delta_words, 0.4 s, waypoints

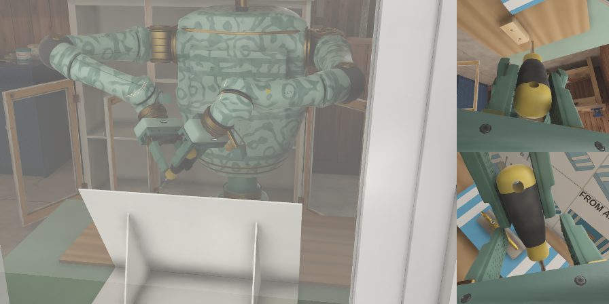R -120 455 1176, 43 65 -62, -70 -20 -69, 60. L -101 439 1164, -56 77 31, -68 -22 -70, 33. Base. Camera 681, 0 34 94, 100 0 0

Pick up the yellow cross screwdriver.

R left 31 up 48 away 44 tipaway 0 L right 1 up 2 tipnear 1 tipright 1 close 10 B500501500
